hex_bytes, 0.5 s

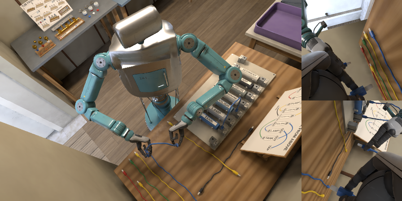R -215 984 188, 23 50 -83, 96 0 27, 3, tips 17 33 124, 17 58 125, 7 45 63. L -52 985 241, -6 51 -86, 100 0 -7, 4, tips 16 -33 124, 16 -58 126, 7 -45 63. Base. Camera 1147, -18 87 47, 98 20 0

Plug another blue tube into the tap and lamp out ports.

800800800800800800FFF800800800800800800800800800800800800800800800FFF8008008008008008008008008007A87D99F8
